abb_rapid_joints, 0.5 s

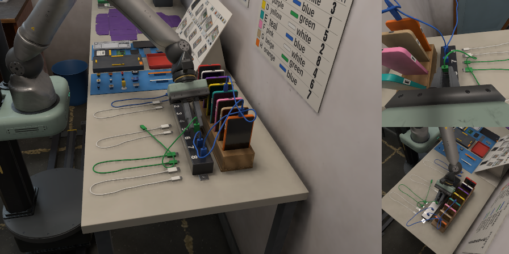R joints 18 32 -11 97 -64 40 -71, 538 -410 79, 7 -77 -63, -100 -5 -5, 15. Torso joints 361. Base. Camera 335 -1148 621, 20 78 -59, 97 -22 4
MoveAbsJ [18.2,32.1,-10.8,96.8,-64.0,40.5,-70.6], vmax, fine, tool0;
g_MoveTo 15.0;
Set_torso [360.9];
Set_base [0.0,0.0,0.0];

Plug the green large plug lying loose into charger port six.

MoveAbsJ [17.4,32.9,-11.8,97.8,-65.8,39.3,-67.5], vmax, fine, tool0;
g_MoveTo 0.2;
Set_base [0.0,-0.2,0.0];
